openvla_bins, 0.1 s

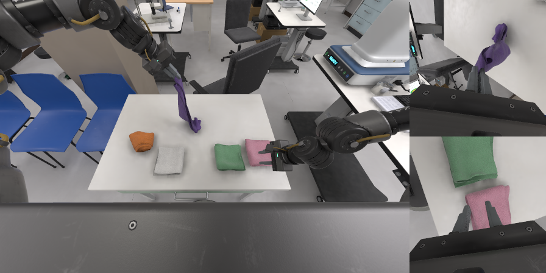R 251 92 593, -31 21 93, 0 -97 23, 34. L -114 -242 552, 48 27 84, -86 34 39, 3. Base. Camera 1433, 0 -53 -85

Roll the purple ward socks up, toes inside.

128 128 128 128 128 128 78 139 124 121 131 131 126 3 128 128 128
